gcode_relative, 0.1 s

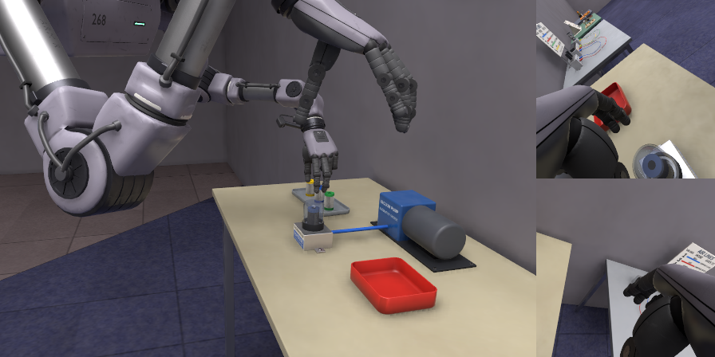R 505 -196 1279, 0 0 -100, 100 0 0, 96, tips 15 -12 123, 26 105 124, 5 106 125, -16 106 122, -40 102 103. L 375 373 1022, 0 0 -100, -50 86 0, 76, tips 15 -1 125, 25 -92 126, 5 -92 125, -11 -40 66, -27 -38 60. Base. Camera 548 -719 1354, -25 93 -28, 96 27 1

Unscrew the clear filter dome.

T2 G91 G1 X0.2 Y-0.2 Z-9.9 A0.0 B0.0 C0.0 S70.8
T2 M100 (thumb) 0.0 -3.0 0.0
T2 M100 (index) -0.1 3.0 0.0
T2 M100 (middle) 0.0 2.0 0.0
